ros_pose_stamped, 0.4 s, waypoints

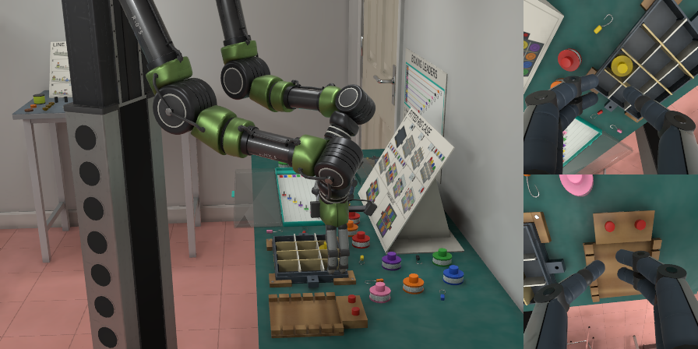R 545 -197 102, 6 -7 -100, 49 -87 9, 13, tips 0 -16 146, 12 14 147, -12 15 146. L 458 46 136, 2 3 -100, -49 -87 -3, 28, tips 0 23 146, 12 -22 147, -12 -22 147. Base. Camera 957 -1406 721, -41 86 -32, 91 42 -3
right_pose: {position: {x: 0.5447, y: -0.1973, z: 0.1022}, orientation: {x: 0.966, y: 0.253, z: 0.020, w: 0.042}}
right_gripper: {position: 0.0129}
right_thumb: {thumb_x: 0.0000, thumb_y: -0.0156, thumb_z: 0.1457}
right_index: {index_x: 0.0115, index_y: 0.0142, index_z: 0.1469}
right_middle: {middle_x: -0.0115, middle_y: 0.0146, middle_z: 0.1463}
left_pose: {position: {x: 0.4578, y: 0.0464, z: 0.1363}, orientation: {x: -0.967, y: 0.254, z: -0.005, w: 0.015}}
left_gripper: {position: 0.0279}
left_thumb: {thumb_x: 0.0000, thumb_y: 0.0230, thumb_z: 0.1456}
left_index: {index_x: 0.0115, index_y: -0.0223, index_z: 0.1470}
left_middle: {middle_x: -0.0115, middle_y: -0.0218, middle_z: 0.1469}
base: {forward: 0.0000, left: 0.0000, turn_left: 0.000}

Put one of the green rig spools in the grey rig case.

right_pose: {position: {x: 0.5466, y: -0.1996, z: 0.1005}, orientation: {x: 0.966, y: 0.253, z: 0.019, w: 0.041}}
right_gripper: {position: 0.0127}
right_thumb: {thumb_x: 0.0000, thumb_y: -0.0149, thumb_z: 0.1458}
right_index: {index_x: 0.0115, index_y: 0.0143, index_z: 0.1469}
right_middle: {middle_x: -0.0115, middle_y: 0.0139, middle_z: 0.1462}
left_pose: {position: {x: 0.4597, y: 0.0441, z: 0.1353}, orientation: {x: -0.967, y: 0.254, z: -0.004, w: 0.016}}
left_gripper: {position: 0.0276}
left_thumb: {thumb_x: 0.0000, thumb_y: 0.0227, thumb_z: 0.1456}
left_index: {index_x: 0.0115, index_y: -0.0224, index_z: 0.1469}
left_middle: {middle_x: -0.0115, middle_y: -0.0220, middle_z: 0.1469}
base: {forward: 0.0430, left: -0.0407, turn_left: 0.203}
